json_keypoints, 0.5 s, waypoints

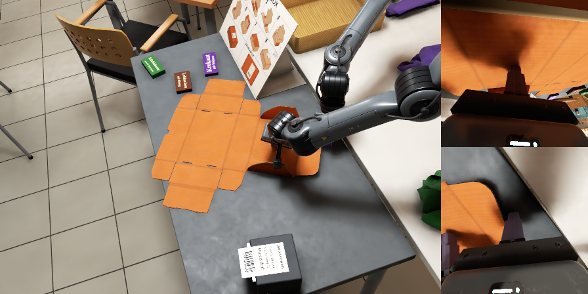R 317 46 22, 5 21 -98, -94 34 3, 0. L 477 12 20, 3 -46 -89, 90 -37 22, 0. Base. Camera 618 807 1052, 2 -62 -79, -99 11 -11
{"right": {"points": [311.4, 20.2, 138.9, 326.5, 42.4, 21.5, 307.7, 49.2, 22.1]}, "left": {"points": [473.3, 67.1, 125.9, 485.8, 7.9, 21.8, 467.8, 15.3, 17.3]}, "base": [0.0, 0.0, 0.000]}

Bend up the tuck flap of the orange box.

{"right": {"points": [333.4, 12.4, 162.6, 349.5, 34.1, 45.3, 330.7, 40.9, 45.7]}, "left": {"points": [472.0, 68.1, 118.4, 484.6, 9.4, 14.0, 466.5, 16.8, 9.6]}, "base": [0.1, -0.1, 0.000]}
